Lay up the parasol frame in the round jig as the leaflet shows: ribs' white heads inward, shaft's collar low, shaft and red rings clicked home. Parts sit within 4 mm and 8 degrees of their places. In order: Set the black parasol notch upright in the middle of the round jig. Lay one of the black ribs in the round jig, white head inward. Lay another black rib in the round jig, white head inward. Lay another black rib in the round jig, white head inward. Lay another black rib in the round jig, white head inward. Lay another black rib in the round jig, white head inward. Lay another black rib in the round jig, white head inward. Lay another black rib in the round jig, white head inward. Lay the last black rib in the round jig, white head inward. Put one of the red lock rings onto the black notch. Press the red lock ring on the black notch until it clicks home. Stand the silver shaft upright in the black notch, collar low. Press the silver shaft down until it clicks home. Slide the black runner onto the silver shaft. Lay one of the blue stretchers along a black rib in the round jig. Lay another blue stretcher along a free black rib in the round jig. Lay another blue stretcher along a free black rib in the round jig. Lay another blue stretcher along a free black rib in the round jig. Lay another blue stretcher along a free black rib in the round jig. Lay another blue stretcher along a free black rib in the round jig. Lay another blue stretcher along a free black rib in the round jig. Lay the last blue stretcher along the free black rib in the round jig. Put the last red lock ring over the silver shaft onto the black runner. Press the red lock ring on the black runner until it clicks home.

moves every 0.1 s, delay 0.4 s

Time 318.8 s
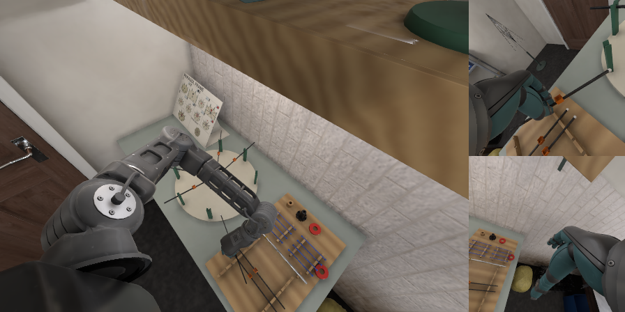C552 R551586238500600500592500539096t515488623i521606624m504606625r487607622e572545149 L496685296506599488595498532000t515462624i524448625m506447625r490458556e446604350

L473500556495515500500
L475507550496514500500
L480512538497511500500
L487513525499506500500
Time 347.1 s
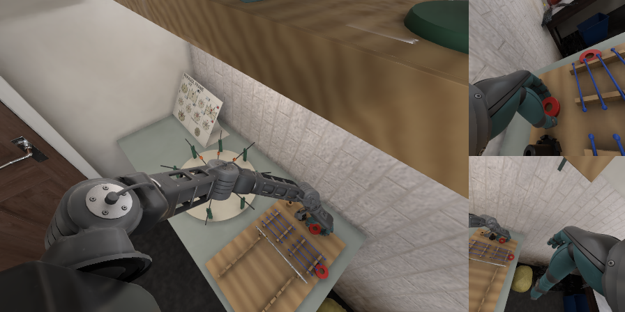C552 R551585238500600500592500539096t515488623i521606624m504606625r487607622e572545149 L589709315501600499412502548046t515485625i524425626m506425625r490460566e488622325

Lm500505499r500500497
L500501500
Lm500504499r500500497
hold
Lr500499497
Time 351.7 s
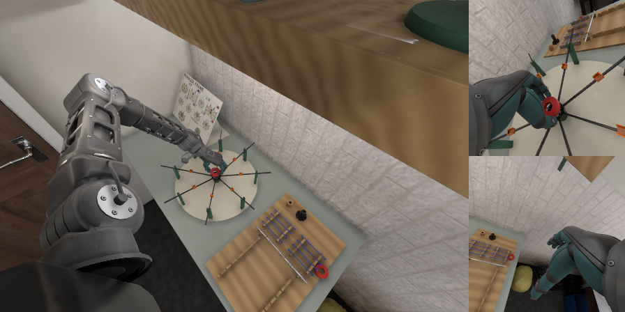C552 R551585238500600500592500539096t515488623i521606624m504606625r487607622e572545149 L478691378500600500400500509044t515484624i524426625m506425625r489457556e414570350

L500505500499500500500
L500506499
L500505500
L500505500
L500505500
L500505500
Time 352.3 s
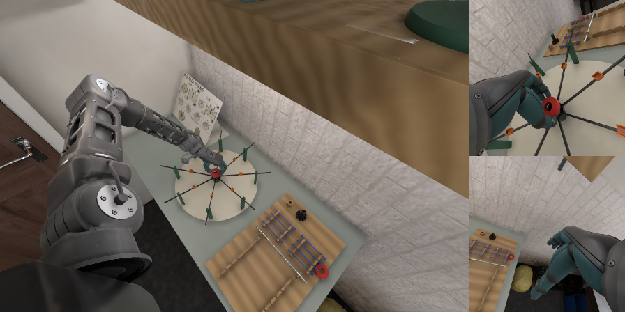C552 R551585238500600500592500539096t515488623i521606624m504606625r487607622e572545149 L478692378500600499400500509044t515484624i524426625m506425625r489457556e415571350

L500506500
L500506500
L500505500
hold
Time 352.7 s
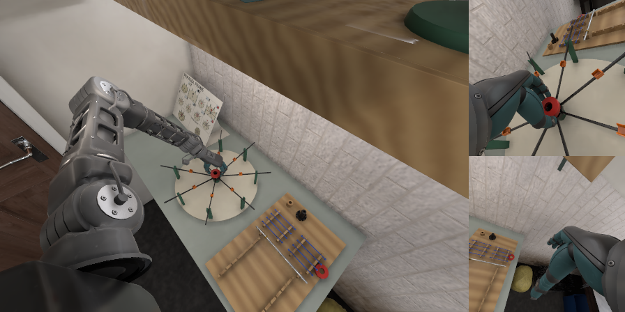C552 R551585238500600500592500539096t515488623i521606624m504606625r487607622e572545149 L478694378500600499400500509044t515484624i524426625m506425625r489457556e416573350

hold
hold
Lt501495500i500503500m500502500
Lt500499500i500501500m500501500
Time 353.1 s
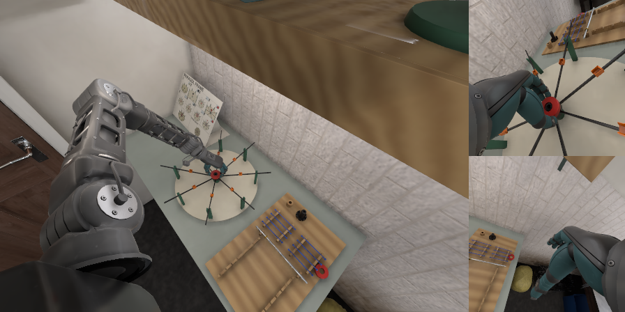C552 R551585238500600500592500539096t515488623i521606624m504606625r487607622e572545149 L478696378500600499400500509044t515484624i524426625m506425625r489457556e416574351

Lt500502500i500498500m500498500
Lt500504500i500496500m500496500
Lt500505500i500492500m500493500r500501502
Li500494500r500501505
Lt500501500m500497500
Lr501501505
Lr501501505
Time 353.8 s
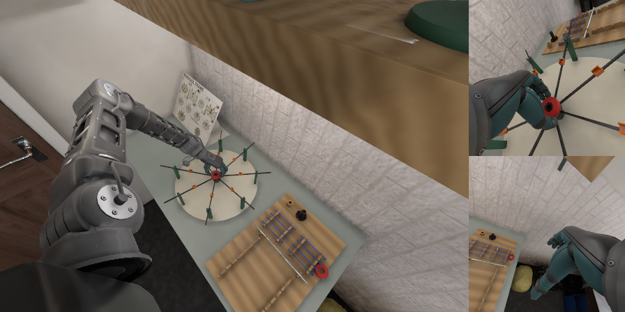C552 R551585238500600500592500539096t515488623i521606624m504606625r487607622e572545149 L478696378500600499400500509052t515488624i524421626m506421625r489457556e416574351

hold
L500499500r500501503
L500496500
L500494500
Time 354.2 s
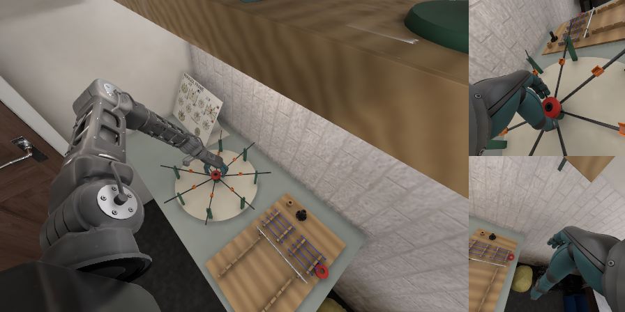C552 R551585238500600500592500539096t515488623i521606624m504606625r487607622e572545149 L478696378500600499400500509056t515489624i524418626m506418625r490459563e416574351

L500492500
L499493501501500499500
L499496501
hold
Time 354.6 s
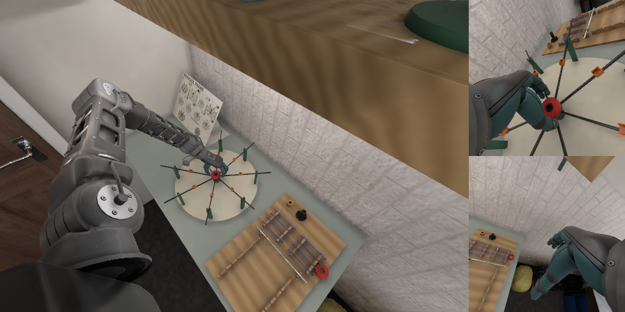C552 R551585238500600500592500539096t515488623i521606624m504606625r487607622e572545149 L478695378500600499400500509056t515489624i524418626m506418625r490460566e416573350

hold
hold
Lt500495500i500505500m500505500
Lt500488500i500512500m500512500
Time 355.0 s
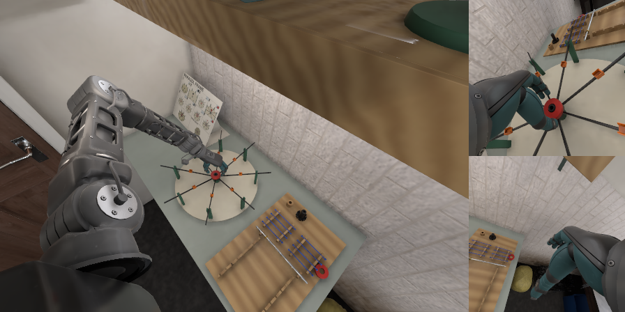C552 R551585238500600500592500539096t515488623i521606624m504606625r487607622e572545149 L478693378501600500400501509056t515489624i524418626m506418625r490460566e415572350

Lt500488500i500512500m500512500
Lt500489500i500512500m500511500
Lt500496500i500506500m500505500
Lt500498500i500504500m500504500
Lt500497500
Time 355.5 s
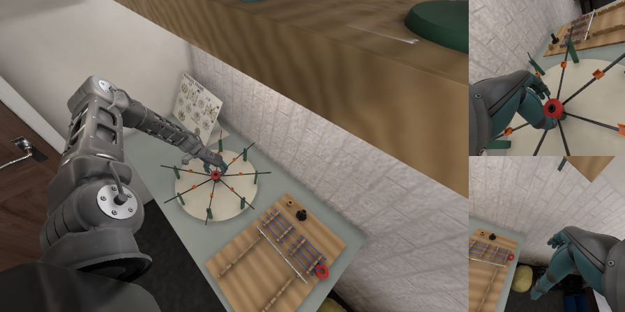C552 R551585238500600500592500539096t515488623i521606624m504606625r487607622e572545149 L478693378501600500400501509042t515482624i524425626m506426625r490460566e415572350

Lt500498499i499503499m500502499
Lt500497500i499500500m500501500
Lm500499500
Li500499500m500499500
hold
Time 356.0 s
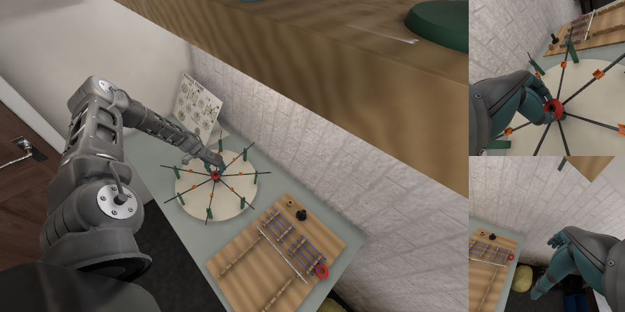C552 R551585238500600500592500539096t515488623i521606624m504606625r487607622e572545149 L478693378501600500400501509023t515473624i524435625m506435625r490460566e415572350

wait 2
L500501500
L500503500
L500505500
L500506500
L500506501
L500509500
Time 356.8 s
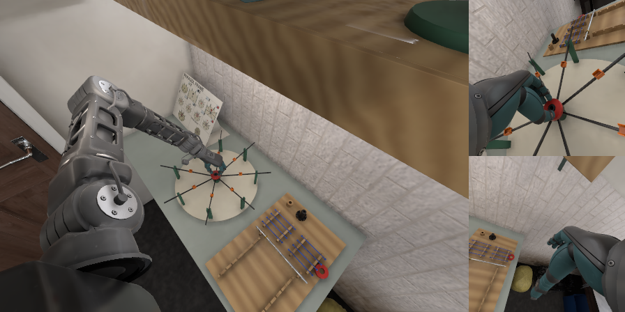C552 R551585238500600500592500539096t515488623i521606624m504606625r487607622e572545149 L478694378501600500400501509023t515472624i523434625m506434625r490460566e415572350

L500511499t499500500
L499513499i500499501m500500501
L499515499i500498501m500499501
L500501498500500500500t498495499i500501500m500501500
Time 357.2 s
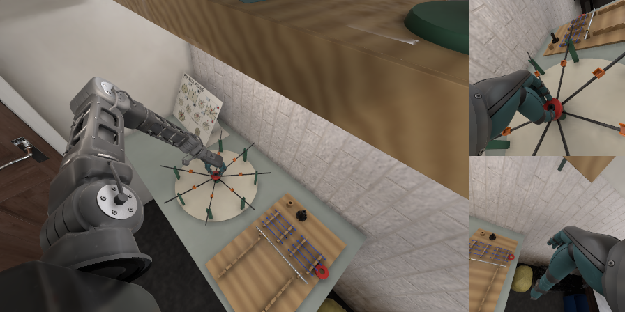C552 R551586238500600500592500539096t515488623i521606624m504606625r487607622e572545149 L478694378501600500400501509023t516473624i524435625m506434625r490460566e416573350

Lt499491498i499502499m500502499r500500497
Lm500503499
Li500502500m500503499r500500497
Lr500500497
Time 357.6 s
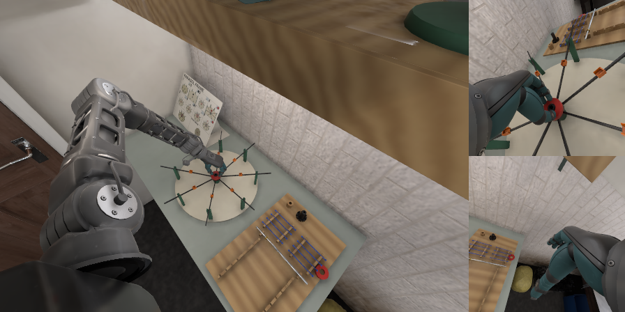C552 R551586238500600500592500539096t515488623i521606624m504606625r487607622e572545148 L478695378500600500400500509023t516472624i524434625m506434625r490460566e416573350

Li500501500
L499500500t499510502i500494501m500494501r500500504
L498498500i500493501
L498495500i501492501
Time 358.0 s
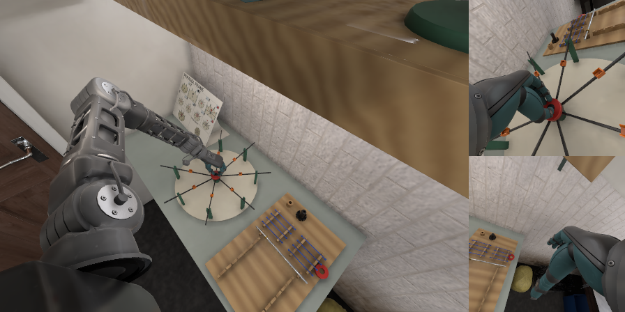C552 R551585238500600500592500539096t515488623i521606624m504606625r487607622e572545149 L479695378501600499400501508012t516464622i523438624m506438624r490460562e416573350

L499493500i500496501
L499489500i500501500
L500482500500500501500
L500473500
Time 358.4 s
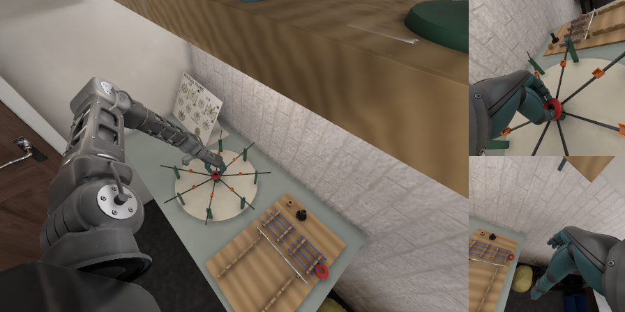C552 R551585238500600500592500539096t515488623i521606624m504606625r487607622e572545149 L478694378501600500400501508027t515473624i524431625m506432625r490460566e415572350

L500464501
L500458501
L500455500
L500458500
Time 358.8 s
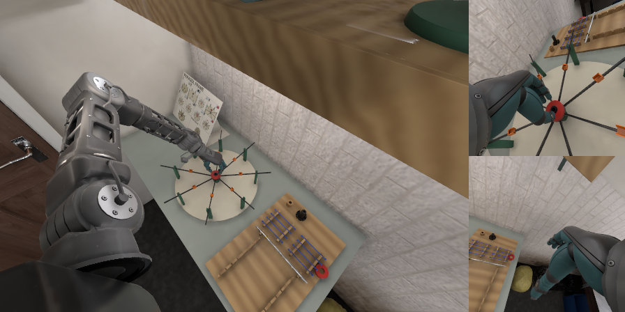C552 R551585238500600500592500539096t515488623i521606624m504606625r487607622e572545149 L478687378500600500400500508028t515474624i524432625m506432625r490460566e413567349

L500468500
L500480500
hold
L500497500
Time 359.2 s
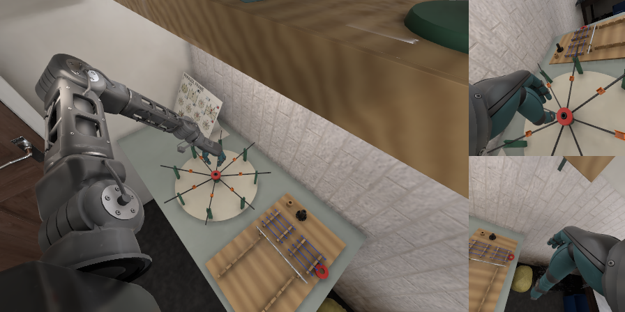C552 R551585238500600500592500539096t515488623i521606624m504606625r487607622e572545149 L478670378500600500400500509028t515474624i524432625m506432625r490460566e409555345

hold
hold
L500494500
L500486500
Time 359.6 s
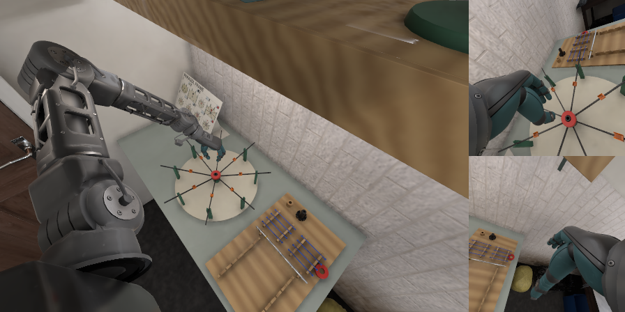C552 R551585238500600500592500539096t515488623i521606624m504606625r487607622e572545149 L478664378500600500400500509028t515474624i524432625m506432625r490460566e408551343

L500474501
L500467500
L500469500
L500478500
L500489500
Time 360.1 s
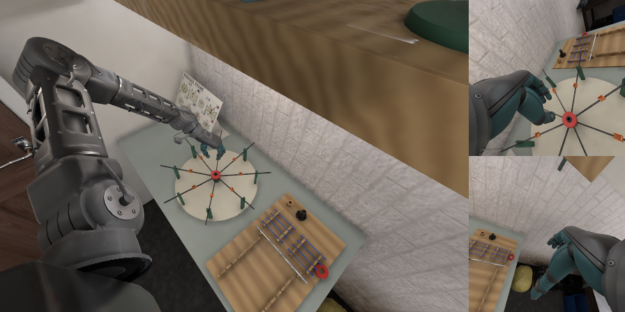C552 R551585238500600500592500539096t515488623i521606624m504606625r487607622e572545149 L478659378500600500400500509028t515474624i524432625m506432625r490460566e407547342

hold
hold
hold
hold
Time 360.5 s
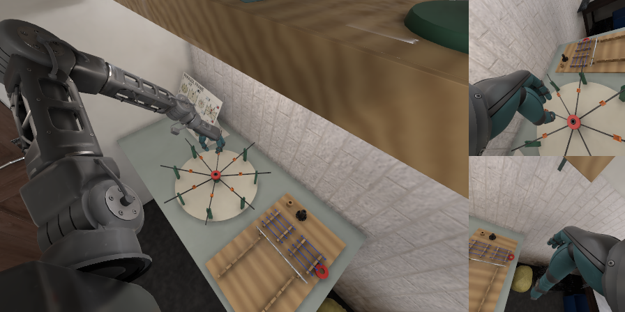C552 R551585238500600500592500539096t515488623i521606624m504606625r487607622e572545149 L478650378500600500400500509028t515474624i524432625m506432625r490460566e407540338

L502502498500502499500e497505501
L505505494499504499500e497509503
L510508489498507499500e501512506
L514511485496509499500e503515508
L517514481495512498500e504520510
L520516476495515497500e505525512
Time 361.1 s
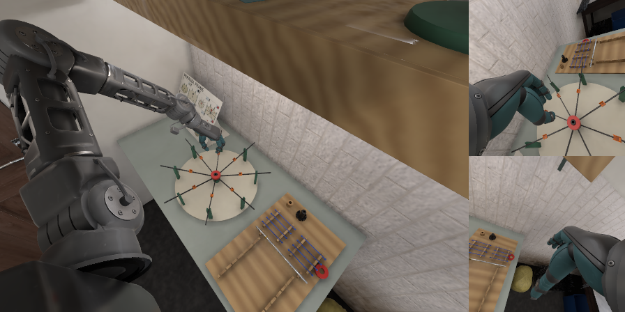C552 R551585238500600500592500539096t515488623i521606624m504606625r487607622e572545149 L479650377501600500401501511028t515474624i524432625m506432625r490460566e406542339

L524518471495518497500e507528513
L527519467494520497500e510531514
L529520463494522496500e514536515
L531519460494525495500e518539515
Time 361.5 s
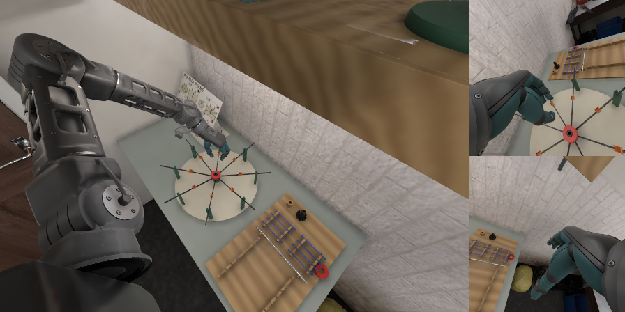C552 R551585238500600500592500539096t515488623i521606624m504606625r487607622e572545149 L485656369503600493404504527028t515474624i524432625m506432625r490460566e407550343

L532518457494527495500
L532517455494529495500
L532516453495530495500
L532514452496531495500
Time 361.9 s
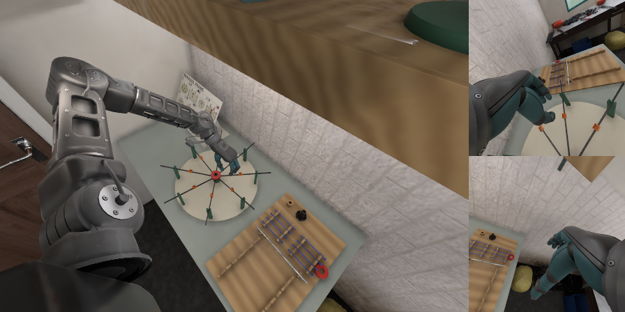C552 R551586238500600500592500539096t515488623i521606624m504606625r487607622e572545149 L496663354505599484417513554028t515474624i524432625m506432625r490460566e413564348

L533512453497532495500
L532510454498532495500e542539503
L532507455500532494500e546533501
L531504457501533494500
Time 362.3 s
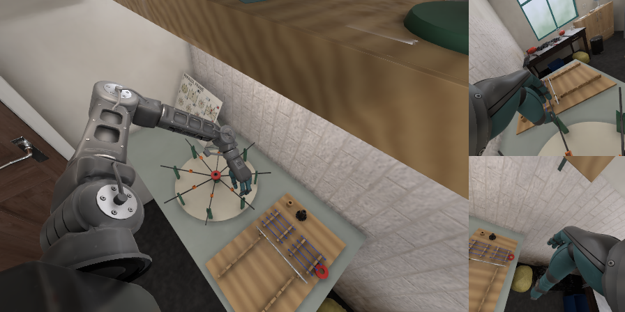C552 R551586238500600499592500539096t515488623i521606624m504606625r487607622e572545149 L509669335503597476447522582028t515474624i524432625m506432625r490460566e425580353

L530502459502532495500
L530501461503531495500
L529498464504530495500
L528496467504528495500e548519485
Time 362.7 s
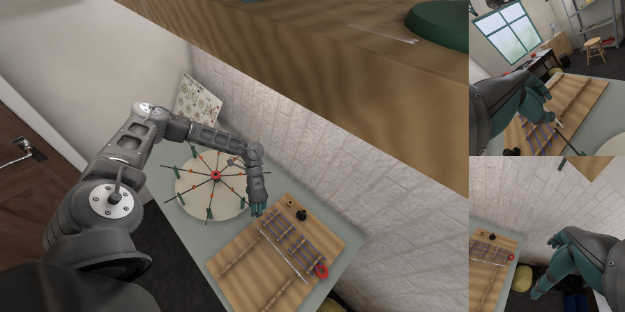C552 R551585238500600499592500539096t515488623i521606624m504606625r487607622e572545149 L521672317500597474490526596028t515474624i524432625m506432625r490460566e442595353

L527494469505526495500e545517483
L526493471506525496500e543513481
L525491474507523496500e541507482
L523490477506520496500e537505482
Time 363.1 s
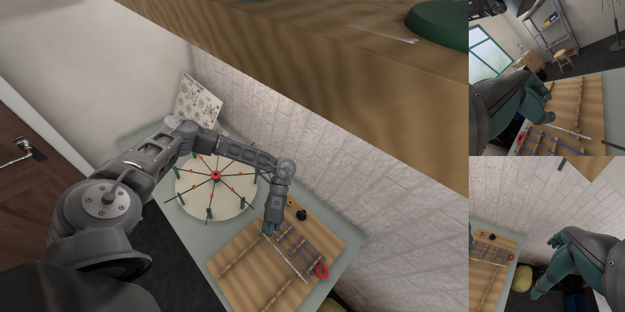C552 R551585238500600499592500539096t515488623i521606624m504606625r487607622e572545149 L533672303497598480532520593028t515474624i524432625m506432625r490460566e463603349

L520490480506517497500e532504483
R500500500 L517490482506515497500e527502484
L515490484505513497500e523501485
L512492488504510498500e518500488
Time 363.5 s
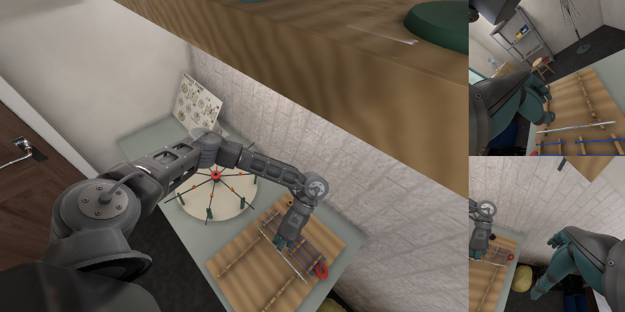C552 R551586238500600499592500539096t515488623i521606624m504606625r487607622e572545149 L542669292498599489561510579028t515474624i524432625m506432625r490460566e479607341

L509494491503508499500e514499491
L506496494503505499500e509500494
hold
hold
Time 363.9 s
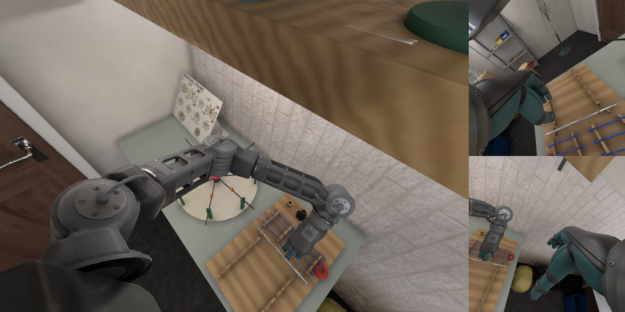C552 R551586238500600499592500539096t515488623i521606624m504606625r487607622e572545149 L549665286501600496575502566028t515474624i524432625m506432625r490460566e489608335

L500500500500500500500
hold
hold
L500505500t500497500i500504500m500503500
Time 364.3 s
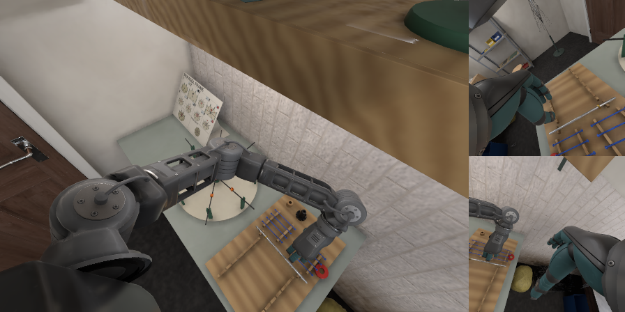C552 R551585238500600499592500539096t515488623i521606624m504606625r487607622e572545149 L550664285502600499578499563028t515474624i524432625m506432625r490460566e491608334

L499513500t500496500i500505500m500504500
L499527500t500496500i500505500
L499539500t500501500i500501500m500499500
L500549500500501500500t500496499i500502499m500501499r500500499
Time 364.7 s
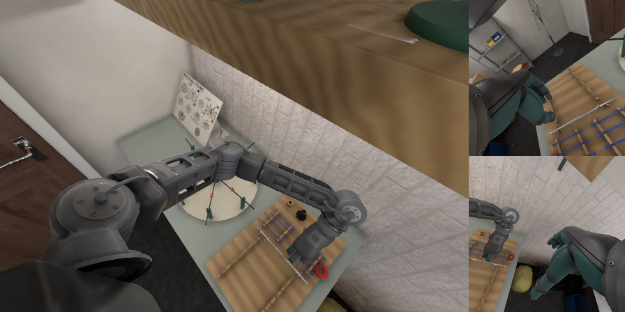C552 R551585238500600500592500539096t515488623i521606624m504606625r487607622e572545149 L550664284502600499578499563027t515474624i524433625m506432625r490460566e491608333

L500553500t500498500i500501500m500502500r500500501
L500552500t500497500i500502500m500502500r500500499
L499547500t500495499i500503500m500503500r500500497
L500535500t500500501i500499500m500501500r500500501
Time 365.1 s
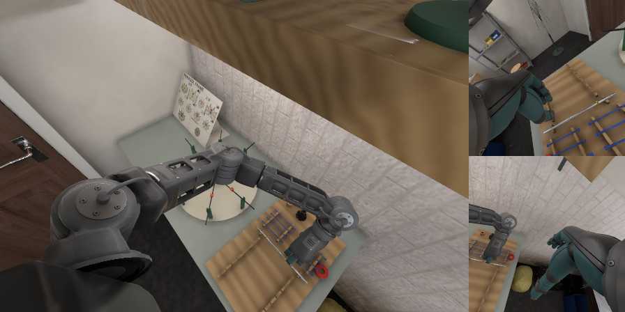C552 R551585238500600500592500539096t515488623i521606624m504606625r487607622e572545149 L550678284501600499578500563020t515471624i524437625m506434625r490460566e492612330

L500523500t500498500i500501500r500500501
L501510500t500502501i500498500m500500501r500500502
hold
hold
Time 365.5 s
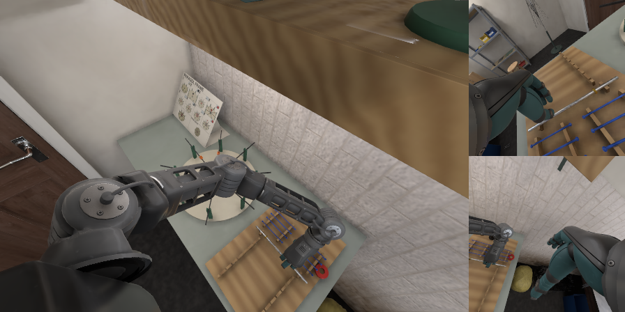C552 R551585238500600499592500539096t515488623i521606624m504606625r487607622e572545149 L550697284501600498578500562013t515467624i524440625m506438624r490460564e493619324

hold
hold
hold
hold
hold
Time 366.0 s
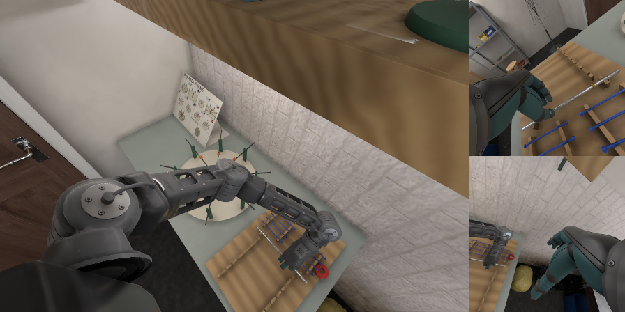C552 R551585238500600500592500539096t515488623i521606624m504606625r487607622e572545149 L550700284502600499578500562016t515468624i524438625m506438625r490460566e494619322

L500503500
L501507500
L501511499
L501513499
L500512500
L500508500
hold
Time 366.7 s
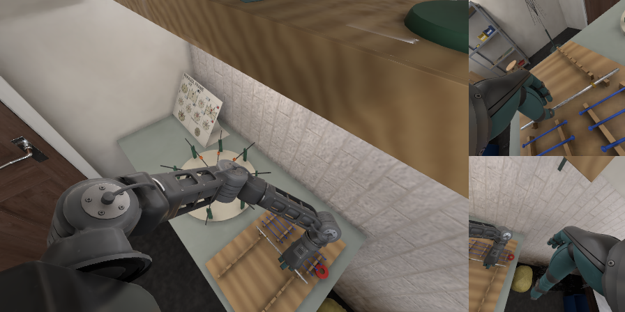C552 R551585238500600500592500539096t515488623i521606624m504606625r487607622e572545149 L551702284502600499578500562016t515468624i524438625m506438625r490460566e494620321

hold
L500500501
hold
hold
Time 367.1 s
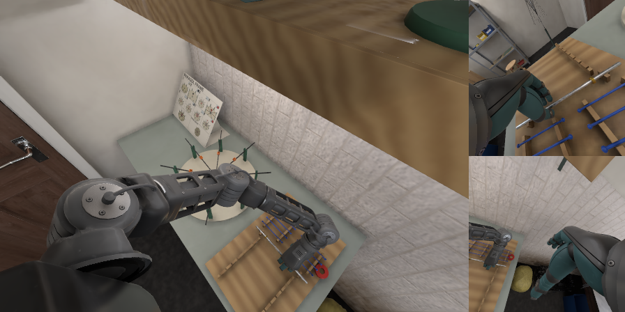C552 R551585238500600500592500539096t515488623i521606624m504606625r487607622e572545149 L551706284502600499578500562016t515468624i524438625m506438625r490460566e495621319

L500501500t500495500i500504500m500505500
L500502500500499500500
Lt500495500i500504500m500506500
Lt500495500i500504500m500506500
Lt500497500i500504500m500503500
Lt500500499i500505500m500500499
Lt500496499i500501500m500503499
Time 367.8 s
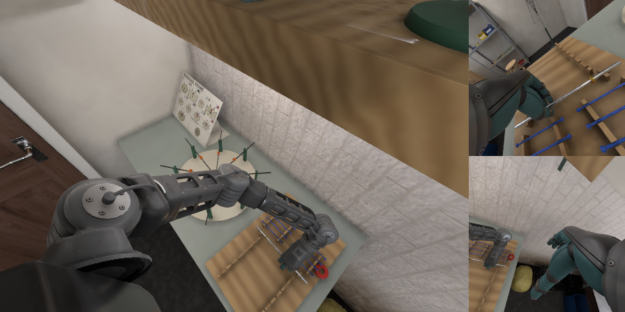C552 R551585238500600500592500539096t515488623i521606624m504606625r487607622e572545149 L551706284501600499578500563007t515464625i524441625m506442626r490460566e495621319

Lt500491497i499502499m500506498r500500499
L501501500t501486496i499503498m499507497r500500497
Lt501486496i499505498m499507497
Lr500500497
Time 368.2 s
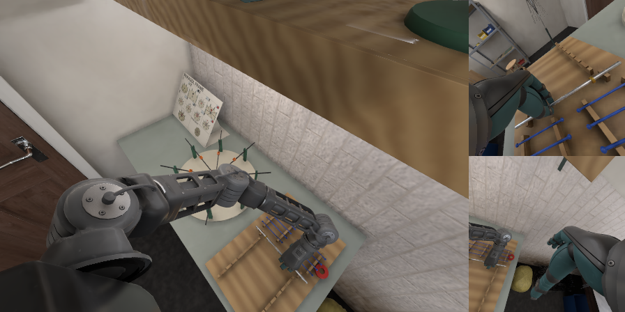C552 R551585238500600500592500539096t515488623i521606624m504606625r487607622e572545149 L551706284502600499578500563006t515464625i524444626m507444626r490460566e495621319

Lr500500497
hold
Lr500500497
hold
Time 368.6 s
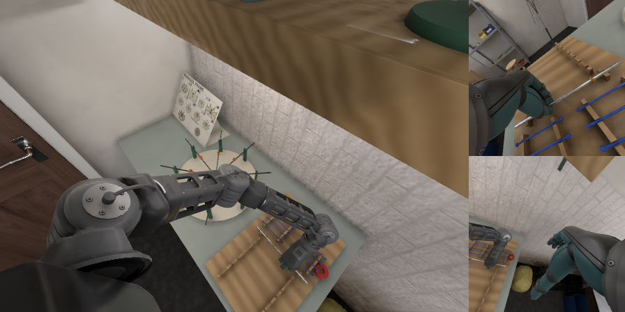C552 R551585238500600500592500539096t515488623i521606624m504606625r487607622e572545149 L551706284502600499578500563003t515462625i524444625m506444626r490460563e495621319

L500498499r500499497
L500494499
L499489501
L497485504499499499500r500499498
L493477510497497497500
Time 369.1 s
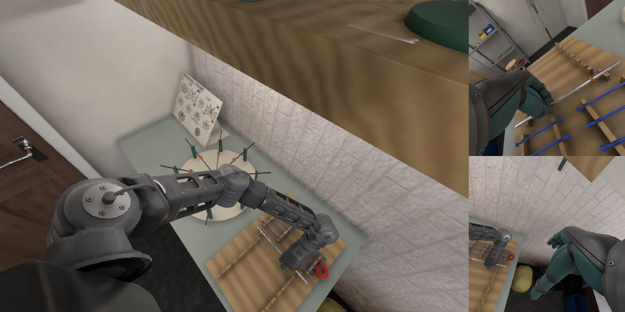C552 R551585238500600500592500539096t515488623i521606624m504606625r487607622e572545149 L551706284502600499578500563003t515462625i524444625m506444626r490460559e495621319

L487465518495493494500
L480457529493489491500
L474456537491486487500
L469459543490484485500
